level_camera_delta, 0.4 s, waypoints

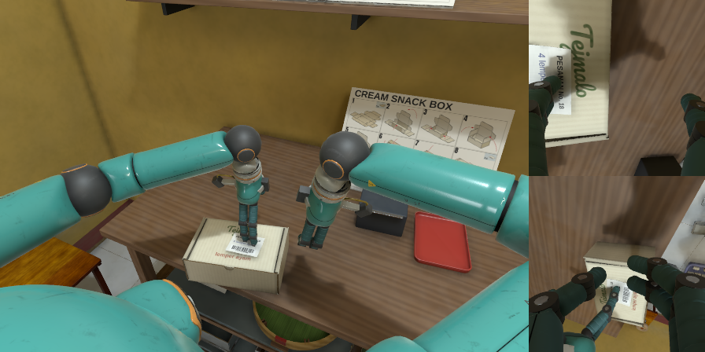R 70 499 489, -15 94 30, -19 27 -94, 20, tips 0 -19 146, 12 18 147, -12 18 146. L -44 569 617, 5 98 22, 20 -22 95, 126, tips 0 75 146, 12 -64 150, -12 -73 147. Base. Camera 676, -2 59 80, 100 4 0

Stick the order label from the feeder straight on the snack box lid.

R500499500501500500499t500500500i500501500m500501501 L499508498501500498500t500500500i500480492 B500500500
